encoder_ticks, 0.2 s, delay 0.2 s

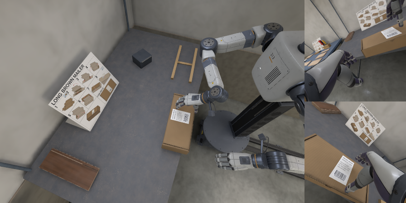R joints 79 -1 -89 90 37 -101 102, 541 101 147, 9 -2 -100, 96 -28 9, 96, tips 15 -10 124, 21 103 124, 4 104 125, -12 101 122, -27 98 105. L joints -34 38 39 136 58 -60 8, 388 380 133, 26 -18 -95, -97 0 -26, 59, tips 16 -9 124, 21 -84 126, 4 -83 125, -13 -84 122, -27 -86 109. Torso joints 699. Base. Camera 757 527 982, -1 -50 -86, -100 4 0
2941,2042,1030,3073,2473,896,3212,96,15,-10,124,21,103,124,4,104,125,-12,101,122,-27,98,105,1662,2485,2488,3593,2707,1366,2143,59,16,-9,124,21,-84,126,4,-83,125,-13,-84,122,-27,-86,109,699,0,0,2048

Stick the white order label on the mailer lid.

3029,2118,933,3368,2525,789,3403,96,15,-11,123,21,104,124,4,105,125,-12,105,122,-28,103,103,1661,2484,2488,3592,2708,1367,2141,59,15,-9,124,21,-84,126,4,-83,125,-13,-84,122,-27,-86,109,699,0,0,2048
